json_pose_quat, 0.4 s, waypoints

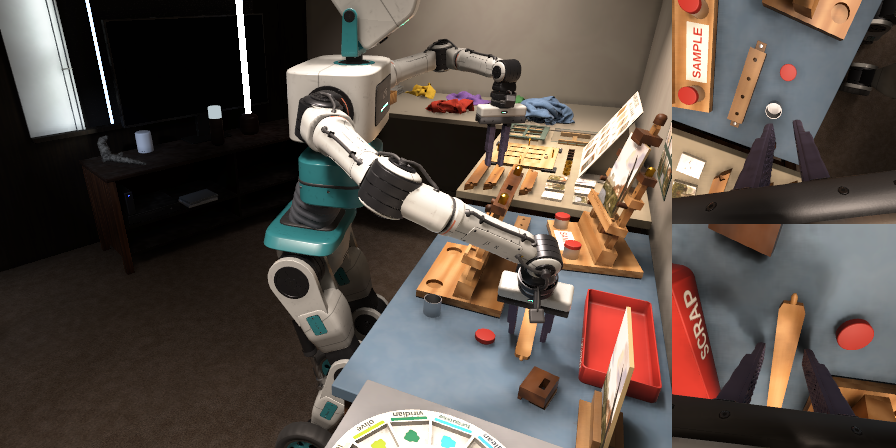R 524 -302 12, 8 40 -91, -98 20 0, 52. L 443 245 207, 0 0 -100, -95 -32 0, 26. Base. Camera 353 -1219 669, -24 87 -43, 97 26 -1
{"right": {"position": [0.524, -0.302, 0.012], "rotation": [0.162, -0.618, 0.758, 0.132], "gripper": 0.052}, "left": {"position": [0.443, 0.245, 0.207], "rotation": [0.001, -0.812, 0.584, 0.000], "gripper": 0.026}, "base": [0.000, 0.000, 0.000]}

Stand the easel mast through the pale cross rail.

{"right": {"position": [0.524, -0.303, 0.007], "rotation": [0.161, -0.616, 0.760, 0.129]}, "left": {"rotation": [-0.001, -0.811, 0.585, 0.000]}}
